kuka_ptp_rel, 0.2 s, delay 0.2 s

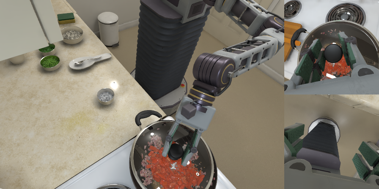R joints 121 32 -84 113 -57 100 -95, 376 -28 315, 0 0 -100, 0 -100 0, 112. L joints 85 80 -77 82 64 -60 -144, 673 702 181, 61 34 -72, 49 -87 1, 40. Torso joints 341. Camera 869 752 637, -40 -44 -80, -81 58 8

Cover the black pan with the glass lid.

L: PTP_REL {A1 -0.38, A2 0.10, A3 -0.16, A4 0.06, A5 -0.09, A6 0.52, A7 0.24}
L: GRIP(1.0)
